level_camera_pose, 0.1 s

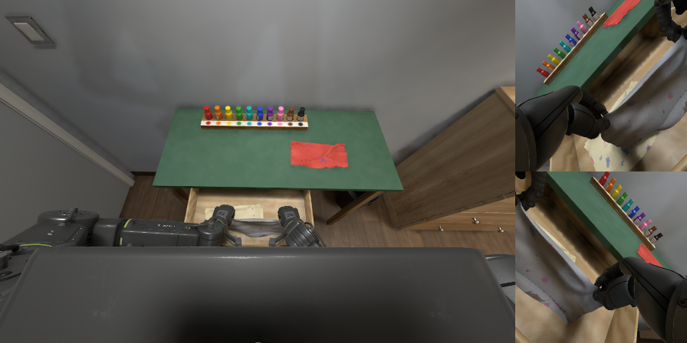R 94 706 168, 0 100 -1, -13 0 99, 0, tips 14 36 103, 20 47 105, 5 46 105, -9 36 47, -18 35 43. L -103 701 170, 0 100 0, -17 0 -99, 0, tips 15 -36 102, 20 -48 105, 5 -47 104, -8 -36 47, -18 -35 43. Base. Head 0 62. Camera 1493, 0 88 47, 100 0 0
R523677292500600499487500599000t500500500i500500500m500500500r500500500l500500500 L474675293500600500483500401000t500500500i500500500m500500500r500500500l500500500 B500500500 E500500

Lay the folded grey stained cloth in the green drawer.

R524679296500600500487500599000t501512495i499492497m500493497l501499501 L474678297500600500483500401000t500488495i499508497m500506497
